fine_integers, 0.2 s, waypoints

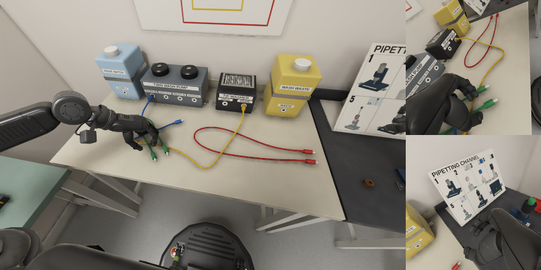R 438 -371 212, 49 42 -76, 52 -85 -13, 29, tips 15 25 124, 24 69 125, 6 69 125, -10 41 66, -22 39 60. L 370 273 55, -10 -9 -99, -66 75 0, 29, tips 15 -24 124, 24 -69 125, 6 -68 125, -10 -40 66, -21 -39 59. Base. Head 12 46. Camera 133 16 484, 58 14 -80, 20 -98 -3
43806,-37077,21222,-26137,-6681,-8858,2915,1489,2467,12436,2355,6907,12519,607,6859,12493,-1010,4056,6612,-2159,3923,5966,37010,27345,5521,10607,-28241,723,2915,1487,-2446,12410,2368,-6876,12529,635,-6846,12516,-986,-4035,6604,-2144,-3911,5950,0,0,0,2011,8003

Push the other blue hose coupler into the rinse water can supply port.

43792,-37076,21230,-26144,-6679,-8837,2909,1497,2448,12418,2384,6964,12516,575,6884,12542,-1012,4067,6576,-2088,3932,5914,36966,27143,5062,10548,-28463,630,2919,1527,-2449,12403,2368,-6880,12533,637,-6840,12519,-988,-4039,6619,-2124,-3911,5952,7,-2,-2,2010,7997
